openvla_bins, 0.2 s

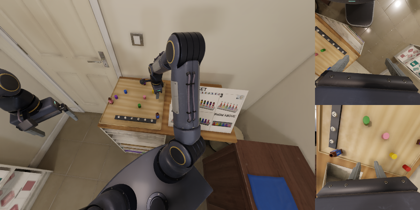R -8 -73 812, 0 57 82, -29 -79 54, 40. L -391 80 450, 0 57 82, -82 47 -33, 110. Base. Head -35 55. Camera 739, 0 -57 -82

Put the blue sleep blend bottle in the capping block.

126 159 106 128 128 128 92 128 128 128 128 128 128 255 128 128 128 128 128
